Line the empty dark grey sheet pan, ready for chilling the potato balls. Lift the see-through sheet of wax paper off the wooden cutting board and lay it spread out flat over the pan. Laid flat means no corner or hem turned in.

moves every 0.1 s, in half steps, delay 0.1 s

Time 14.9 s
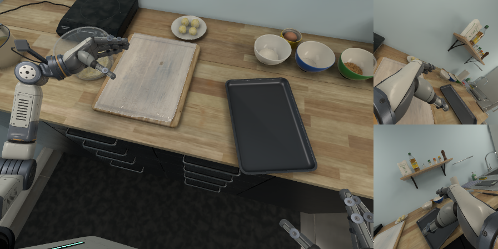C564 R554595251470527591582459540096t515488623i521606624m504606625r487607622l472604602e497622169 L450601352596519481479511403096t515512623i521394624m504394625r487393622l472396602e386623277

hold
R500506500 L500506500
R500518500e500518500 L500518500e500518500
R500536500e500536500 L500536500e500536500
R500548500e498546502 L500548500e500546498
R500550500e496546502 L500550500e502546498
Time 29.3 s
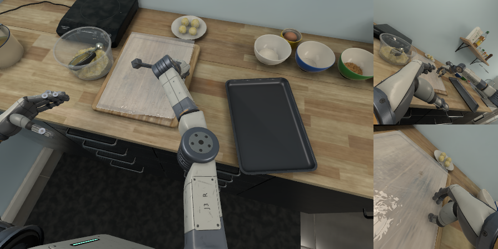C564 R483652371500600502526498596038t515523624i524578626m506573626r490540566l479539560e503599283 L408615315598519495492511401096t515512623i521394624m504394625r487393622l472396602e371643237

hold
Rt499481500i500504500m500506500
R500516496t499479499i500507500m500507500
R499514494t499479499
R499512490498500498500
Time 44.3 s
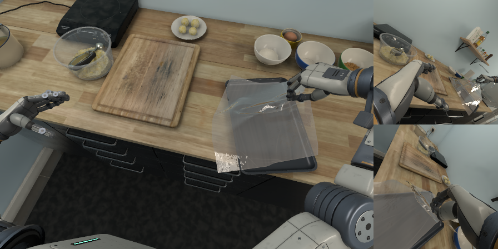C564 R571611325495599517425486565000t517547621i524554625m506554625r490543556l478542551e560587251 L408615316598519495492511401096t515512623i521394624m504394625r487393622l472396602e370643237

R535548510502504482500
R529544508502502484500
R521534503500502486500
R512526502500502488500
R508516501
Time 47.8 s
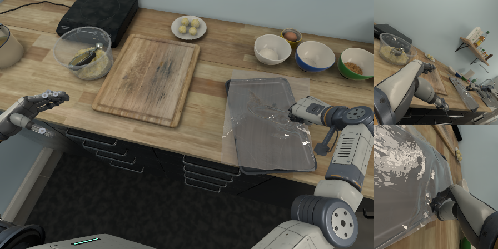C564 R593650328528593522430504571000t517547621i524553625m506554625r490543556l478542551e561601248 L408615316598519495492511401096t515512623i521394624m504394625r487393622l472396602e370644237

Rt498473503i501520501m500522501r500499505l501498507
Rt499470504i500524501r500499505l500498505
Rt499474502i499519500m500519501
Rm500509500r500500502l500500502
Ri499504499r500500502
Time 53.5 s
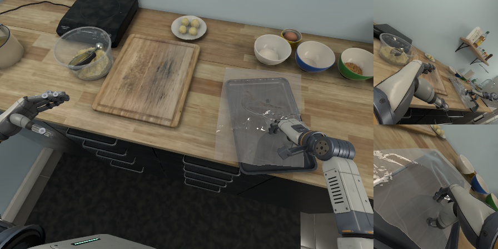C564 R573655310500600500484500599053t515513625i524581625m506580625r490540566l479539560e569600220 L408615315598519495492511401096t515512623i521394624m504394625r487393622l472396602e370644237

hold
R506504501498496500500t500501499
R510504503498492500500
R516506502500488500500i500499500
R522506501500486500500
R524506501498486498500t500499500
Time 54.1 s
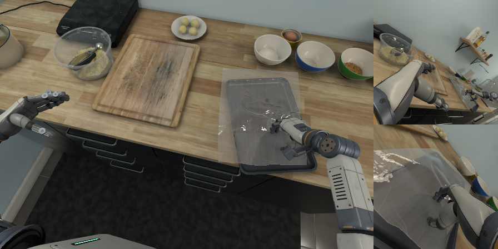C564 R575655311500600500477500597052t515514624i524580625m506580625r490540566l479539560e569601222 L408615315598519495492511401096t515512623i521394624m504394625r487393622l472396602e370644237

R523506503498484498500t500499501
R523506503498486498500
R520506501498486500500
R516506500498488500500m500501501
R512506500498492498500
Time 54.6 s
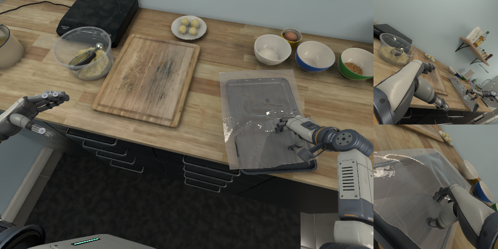C564 R581655312500600500463500593052t516513625i524580625m506580625r490540566l479539560e568602229 L408615315598519495492511401096t515512623i521394624m504394625r487393622l472396602e370644237

R508506501t499500500
R504506500498498500500
hold
hold
hold
R501506492m500502501
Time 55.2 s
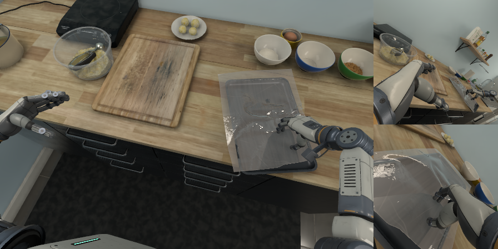C564 R582655312500600500461500592052t515513625i524580625m506580625r490540566l479539560e568603230 L408615315598519495492511401096t515512623i521394624m504394625r487393622l472396602e370644237

R502506484
R503506475
R502508471
R502508468
R500506470m500499500
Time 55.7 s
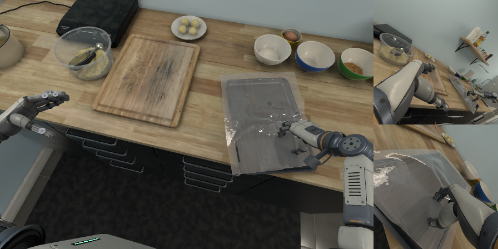C564 R582655307500600501461499592053t515513625i524580625m506582626r490540566l479539560e569602225 L408615315598519495492511401096t515512623i521394624m504394625r487393622l472396602e370644237

R501506476
R502506486i500501500
R501506492
hold
Rm500499500
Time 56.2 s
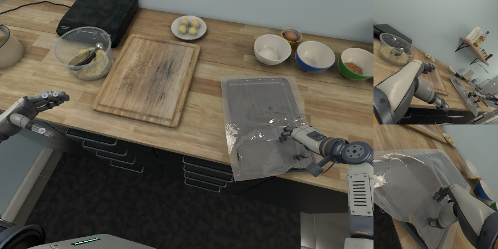C564 R582655303500600500461500592053t515513625i524580625m506582625r490540566l479539560e569601221 L408615315598519495492511401096t515512623i521394624m504394625r487393622l472396602e370644237

Rm501498500
hold
hold
Rt501500499
hold
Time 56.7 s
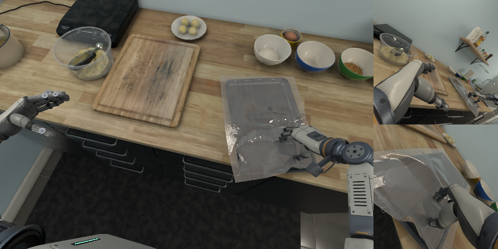C564 R582655303500600500462500592053t515513625i524580625m507581625r490540566l479539560e569601221 L408615315598519495492511401096t515512623i521394624m504394625r487393622l472396602e370644237

Rm499498501
Rt500500501
hold
hold
R502506498498500498500m500501500
hold
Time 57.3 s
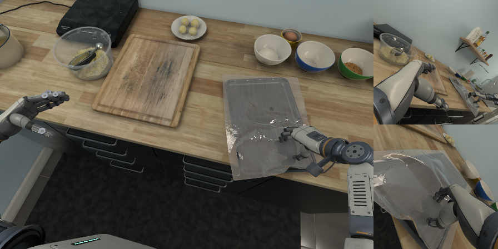C564 R582655303500600500461500592052t515513625i524580625m506579625r490540566l479539560e569601221 L408615315598519495492511401096t515512623i521394624m504394625r487393622l472396602e370644237

Rt499500499
hold
R500504498t499492499i500507500m500509500
R500492498t500484500i500517500m500520500
R500476498500502502500i500519499m500522499
R502452498505504505500i500511499m500511499
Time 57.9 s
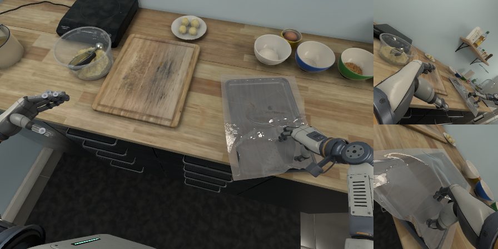C564 R582654303500600500461501592076t515503624i524593626m506593626r490540566l479539560e569600220 L408615316598519495492511401096t515512623i521394624m504394625r487393622l472396602e370644237

R501434494507506507500i500501500m500499500
R502418488512510513500i500497500
R502410482516512518500
R503412475519516520500i500498500
R502424469521518520500
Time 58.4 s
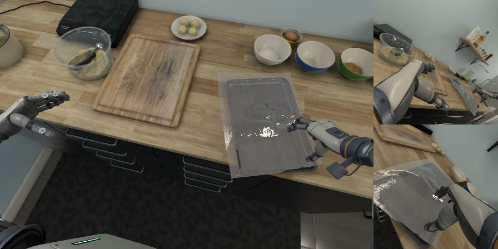C564 R583634300489599511470487595084t515497624i524596625m506596625r490540566l479539560e570594211 L408615316598519495492511401096t515512623i521394624m504394625r487393622l472396602e370644237

R502438468521518522500
R504446465521516522500
R503454463521516522500
R503460463521518522500
R502472468516514518500
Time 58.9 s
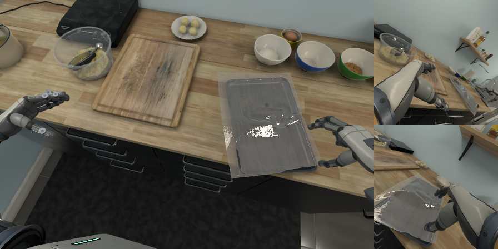C564 R582618292474591532490465593084t515497624i524595625m506596625r490540566l479539560e566586195 L408615316598519495492511401096t515512623i521394624m504394625r487393622l472396602e370644237

R503482473512510513500
R500492486507506507500
hold
R500500500
hold
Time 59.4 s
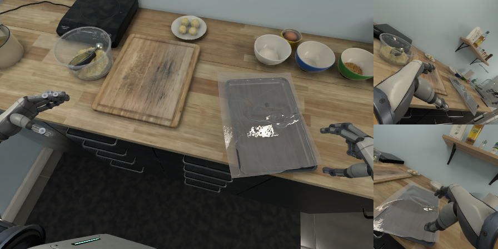C564 R582614287469586541500457590084t515497624i524595625m506596625r490540566l479539560e564584190 L408615316598519495492511401096t515512623i521394624m504394625r487393622l472396602e370644237

hold
hold
hold
hold
hold
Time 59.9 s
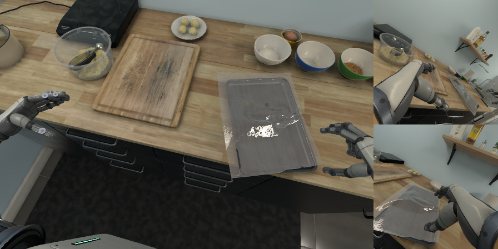C564 R583614287469586541500457590084t515497624i524595625m506596625r490540566l479539560e564584190 L408615316598519495492511401096t515512623i521394624m504394625r487393622l472396602e370644237

hold
hold
hold
hold
hold
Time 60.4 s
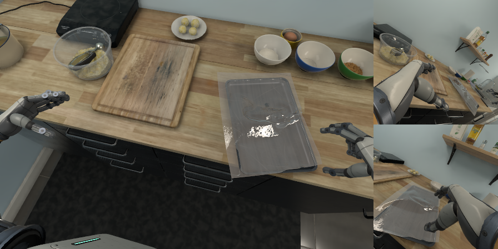C564 R583614287469586541500457590084t515497624i524595625m506596625r490540566l479539560e564584190 L408615316598519495492511401096t515512623i521394624m504394625r487393622l472396602e370644237

done
